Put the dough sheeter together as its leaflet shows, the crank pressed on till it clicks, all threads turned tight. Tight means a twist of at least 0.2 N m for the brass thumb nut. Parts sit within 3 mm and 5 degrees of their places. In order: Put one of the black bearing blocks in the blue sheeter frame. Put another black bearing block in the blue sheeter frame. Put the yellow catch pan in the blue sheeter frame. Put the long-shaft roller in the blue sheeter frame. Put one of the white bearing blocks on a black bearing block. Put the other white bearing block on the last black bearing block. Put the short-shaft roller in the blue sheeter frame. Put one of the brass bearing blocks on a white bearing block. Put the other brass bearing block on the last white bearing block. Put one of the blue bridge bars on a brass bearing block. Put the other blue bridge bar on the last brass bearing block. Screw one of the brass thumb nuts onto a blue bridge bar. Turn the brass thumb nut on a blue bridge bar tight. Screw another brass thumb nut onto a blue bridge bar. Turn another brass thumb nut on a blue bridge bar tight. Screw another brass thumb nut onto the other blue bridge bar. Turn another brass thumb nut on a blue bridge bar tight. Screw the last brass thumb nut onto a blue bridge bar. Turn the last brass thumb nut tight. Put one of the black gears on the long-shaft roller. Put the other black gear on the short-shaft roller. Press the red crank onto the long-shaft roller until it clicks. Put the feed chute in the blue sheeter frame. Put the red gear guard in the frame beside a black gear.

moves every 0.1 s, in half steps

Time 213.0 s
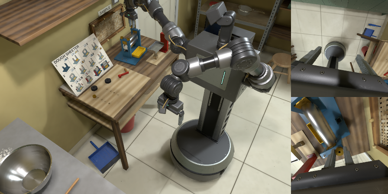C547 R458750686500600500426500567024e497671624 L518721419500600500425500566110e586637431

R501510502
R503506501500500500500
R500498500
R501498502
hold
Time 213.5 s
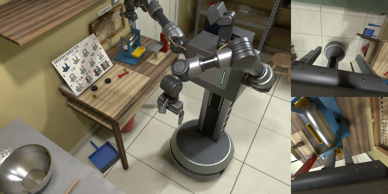C547 R458751686500600499426501567024e497671624 L518721419500600500425500566110e586637431

hold
hold
hold
R503498501500546500500
R503498501500592500500
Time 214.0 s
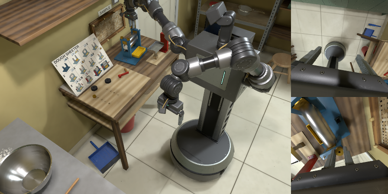C547 R458751686500600499434501575024e497672625 L518721419500600500425500566110e586637431

R503498501500612500500
R501498502500614500500
R503498501500614500500
R503498501502612499500
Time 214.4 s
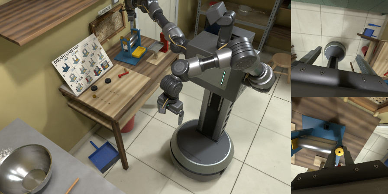C547 R458751686500600499510501599024e496675626 L518721419500600500425500566110e586637431

R504500502502612499500e479536501
R504500502500612500500
R504500502500614500500
R504500502502614499500
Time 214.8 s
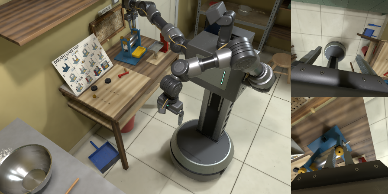C547 R458751686500600499580501561024e492682626 L517721419500600500425500566110e586637431

R503500501502614499500
R504500502500614500500e476544492
R504500502500612500500
R504500502501612497500
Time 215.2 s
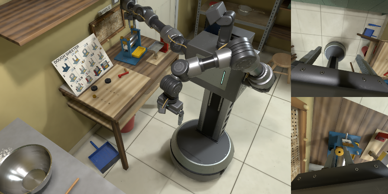C547 R458751686499600499598500483024e488691625 L517721419500600500425500566110e586637431

R504500502501614497500
R504500502502614499500
R504500502502612499500
R504500502499612498500e503496501
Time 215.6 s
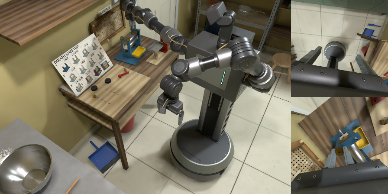C547 R458751686499600500555500416024e486694624 L518721419500600500425500566110e586637431

R504500502499614498500
R504500502501612497500e501496502
R504500502501614497500
R504500502499612498500e503494501
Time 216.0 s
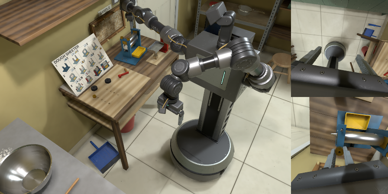C547 R458751686500600500475499403024e486693624 L518721419500600500425500566110e586637431

R503500501500614500500
R504500502500596500510
R503500501499520498509
R504500502500438500500
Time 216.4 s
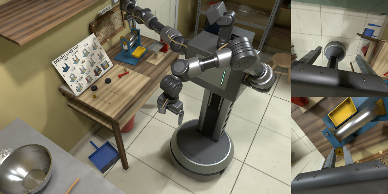C547 R458751686500600499427500432024e486693624 L518721419500600500425500566110e586637431

R504500502500394500500
R503500501500386500500
R501498497500386500500
R499498498500386500500
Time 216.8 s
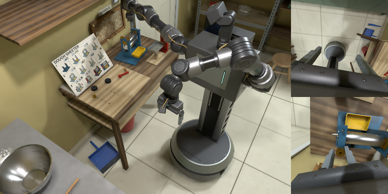C547 R459751687500600499497499400033e490687625 L518721420500600500425500566110e585637431

R500498500500386500500
R501500502500388500500
R500500500501388502500
R500498500501388502500
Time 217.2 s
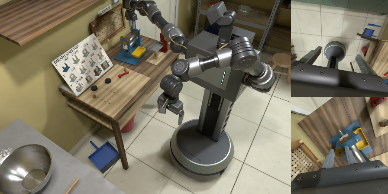C547 R458751687500600499572499431033e494679626 L518721420500600500425500566110e586637431

R500498500500388500500
R500498500500388500500
R500500500498388501500
R501500502499390503500
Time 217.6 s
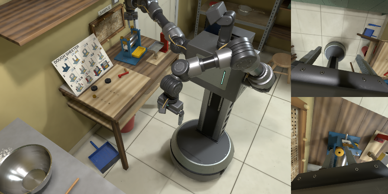C547 R458751687501600499600499505033e497674625 L518721419500600500425500566110e586637431

R502500499499388503500
R502498499501390502500
R500498500500390500500
R500500500500388500500
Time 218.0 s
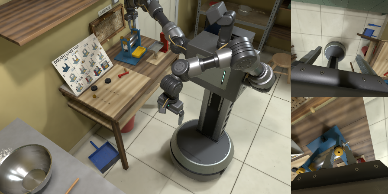C547 R458751686500600499564500577033e497671624 L518721419500600500425500566110e586637431

R500500500500388500500
R500500500498390501500
R500500500498388501500
R500500500499388503500
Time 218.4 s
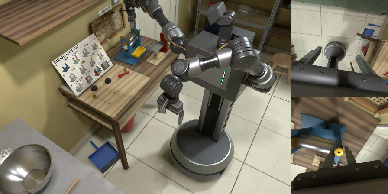C547 R458751686500600499487501599033e497672624 L518721420500600500425500566110e586637431

R502500499501388502500
R500498500500388500500
R500498500500390500500e499506503
R500500500498390501500
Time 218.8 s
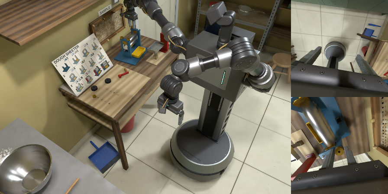C547 R458751687500600500419500558033e496673625 L518721419500600500425500566110e586637431

R502500499500388500500e503498501
R502500499500402500483
R502500499500478500500e502490496
R500500500500562500500
